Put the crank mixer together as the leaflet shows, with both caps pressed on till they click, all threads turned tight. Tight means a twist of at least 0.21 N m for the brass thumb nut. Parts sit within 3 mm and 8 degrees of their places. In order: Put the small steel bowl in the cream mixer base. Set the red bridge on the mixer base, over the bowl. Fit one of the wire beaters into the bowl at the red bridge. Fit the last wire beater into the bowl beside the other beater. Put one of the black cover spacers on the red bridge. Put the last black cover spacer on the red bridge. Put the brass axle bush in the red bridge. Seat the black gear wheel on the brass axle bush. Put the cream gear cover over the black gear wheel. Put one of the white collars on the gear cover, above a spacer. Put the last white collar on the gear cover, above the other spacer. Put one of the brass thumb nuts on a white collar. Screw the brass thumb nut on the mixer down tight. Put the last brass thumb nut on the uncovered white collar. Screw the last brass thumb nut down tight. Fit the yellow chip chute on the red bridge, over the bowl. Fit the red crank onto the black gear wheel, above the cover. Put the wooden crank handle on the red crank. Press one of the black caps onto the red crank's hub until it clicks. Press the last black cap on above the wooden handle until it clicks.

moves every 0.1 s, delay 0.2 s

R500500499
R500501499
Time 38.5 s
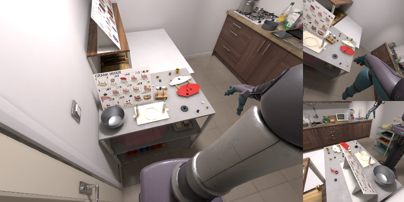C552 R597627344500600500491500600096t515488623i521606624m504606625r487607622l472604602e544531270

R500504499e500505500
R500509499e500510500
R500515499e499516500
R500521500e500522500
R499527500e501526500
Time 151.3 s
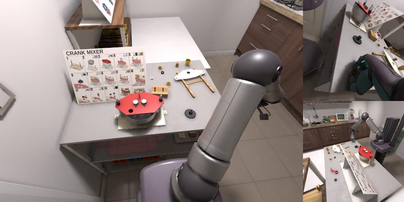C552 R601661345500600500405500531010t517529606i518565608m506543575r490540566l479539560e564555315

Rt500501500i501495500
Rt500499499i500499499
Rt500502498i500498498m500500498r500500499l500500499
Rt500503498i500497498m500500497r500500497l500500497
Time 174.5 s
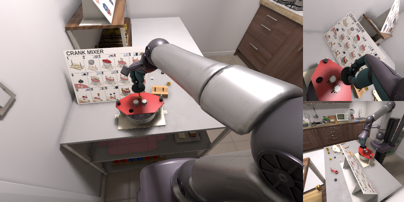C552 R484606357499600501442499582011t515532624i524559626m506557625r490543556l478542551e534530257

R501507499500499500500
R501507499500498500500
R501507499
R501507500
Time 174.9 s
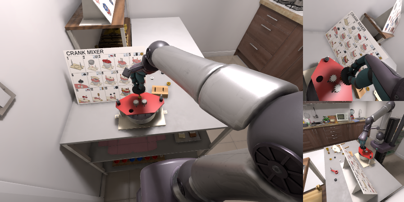C552 R484609357499600500441499581011t515532624i524559626m506557625r490543556l478542551e533530258

R501507500t504510498i498491497m500499500
R501507499
R501507499
R501507499
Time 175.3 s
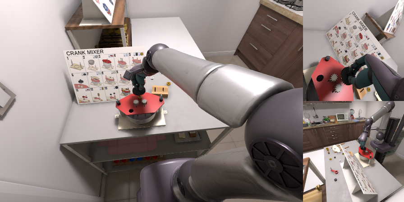C552 R484611357499600500440499580011t515532624i524559626m506557625r490543556l478542551e533530259

R501507499
R501507499
R501507499
R501507499
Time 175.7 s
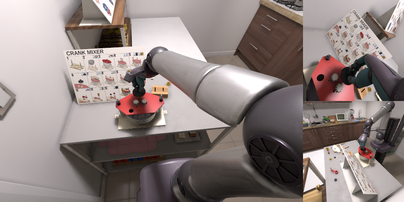C552 R484613357499600500440499580011t516532625i524559626m507557625r490543556l478542551e533530260

R501507499
R501506500
R501506500
R501507499
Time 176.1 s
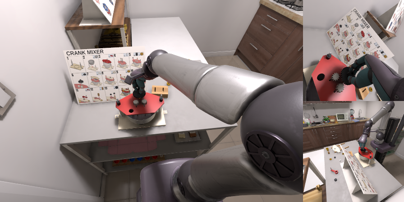C552 R484616357499600500440499580011t516532625i524559626m507557625r490543556l478542551e533530261

R501507499
R501507499
R501507499
R501507499
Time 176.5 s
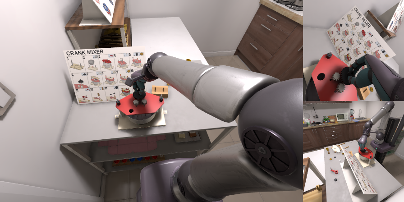C552 R484618357499600500440499580011t516532625i524559626m507557625r490543556l478542551e532530262

R501507499t502510497
R501507499
R501507499t501505499i499495499m500499500
R501499499t501500500i500499500m500499500
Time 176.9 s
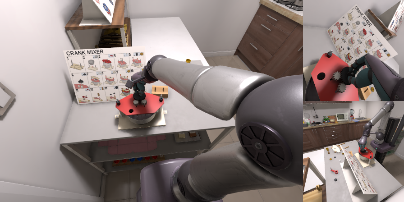C552 R484620357499600500440499580011t516532625i524559626m507557625r490543556l478542551e532530263

Rt501497500i500502500m500502500
Rt500495500i500504500m500505500
Rt500493500i500508499m500511500r500499502l500499501
Rt499495500r500500504l500499504
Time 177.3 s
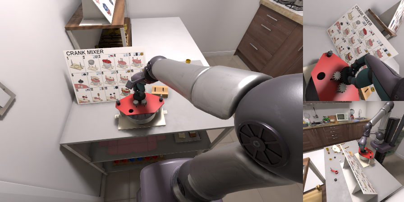C552 R485620357499600500440499580013t516531625i524561626m507557625r490543556l478542551e532530263

Rt499499500i499504499m500505500r500499504l500499503
Rt499508500i499494500m500495500r500498508l501498507
Rt500507500i500495500m500495500
Rt500507500i500495500m500495500
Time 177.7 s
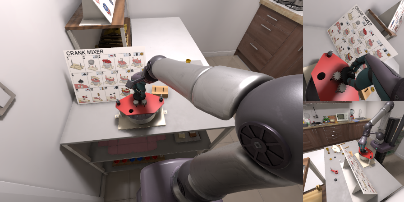C552 R484620357499600500440499580028t515525624i524568625m507567625r490542559l478540554e532530263

Rt500503500i500494500m500495500
Rt500500499m500495500
Rt500499500i500499500m500495500
Rm500494500
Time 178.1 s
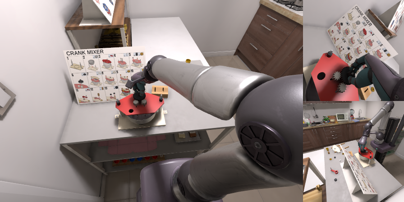C552 R485620357499600500440499580015t515532625i524562626m507561625r490540566l479539559e532530263

Rm500494500
Rt501504499i500497499m500499499
Rt501509498i499495499m499498498r500500499l500501499
Rt501511497i499494498m499498497r500500497l500500497
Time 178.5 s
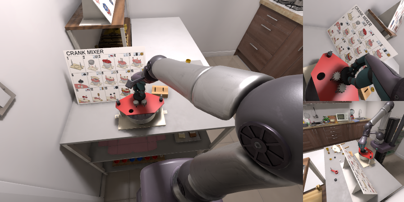C552 R484620357499600500440499580013t515530625i524561626m507555626r490540566l479539559e532530263

Rt501511497m499496498l501500497
Ri499494498r500500497l501500497
Rr500500497l501501497
Ri499493498
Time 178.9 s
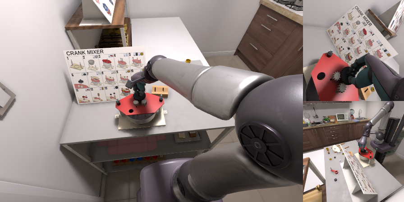C552 R485620357499600500440499580010t515532624i524560625m506555625r490540563l479539557e532530263

Rr500500497l500500498
Rr500500497l500500498
hold
R501498500501503500500
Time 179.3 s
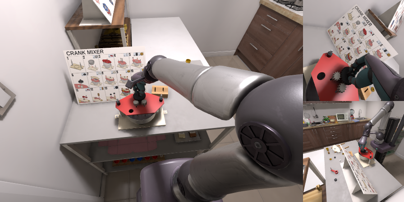C552 R484620357499600500440499580010t515532624i524559625m506555625r491540560l479540554e532530263

R501498500501506500500r499501498l500501499
R501498499502509500500
R501499499501510501500
R501500499501510501500
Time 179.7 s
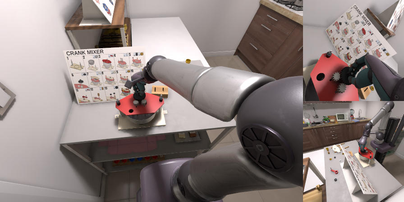C552 R485620357499600501443499582010t515532624i524559625m506555625r490541557l479540552e532530262

R501501499501510500500t501510497r500502499l500501499
R501502499500510500500
R501503499500509500500
R501503499500509500500
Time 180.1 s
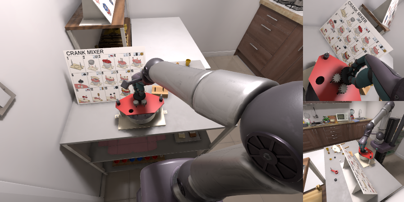C552 R485620357499600502452498588010t514532624i524559625m506555625r490542556l478541551e533530261

R501504500501508500500
hold
hold
hold
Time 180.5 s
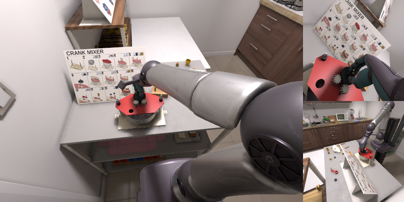C552 R485621357499600502460498592010t514532624i524559625m506555625r490543556l478542551e533530261

hold
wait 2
Rt501505499i499497499m500499500
Rt501500500i500499500m500499500
Rt500498500i500502500m500502500
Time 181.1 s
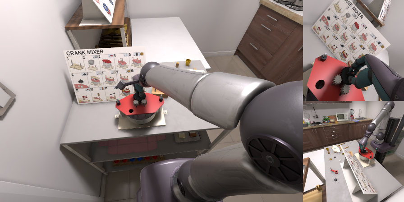C552 R485622357500600503462497592010t514532624i524559625m506555625r490543556l478542551e533530261

Rt500496500i500504500m500504500
Rt500494500i500507500m500512500r500499502l500499501
Rr500497503l501497503
Rt501498500i500504500r500498506l500498505
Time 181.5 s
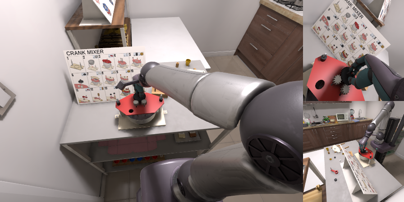C552 R485622357500600503462497592014t514530624i524561625m506556625r490543556l478542551e533530261

Rt501501500
R501494499m501500500r500500503l500500502
R501484499r500500502l501500502
R504479501r500500502
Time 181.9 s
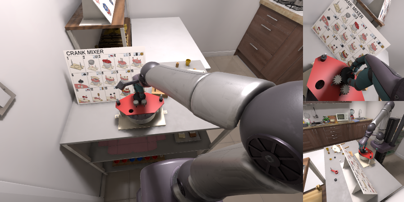C552 R485622357500600503462497592026t515526624i524567626m506567625r490540561l478539555e533530261

R508482504r500500502
R516492512499501500500r500500502l500500502
R527503522r500500502
R532510529r500500502l500500502
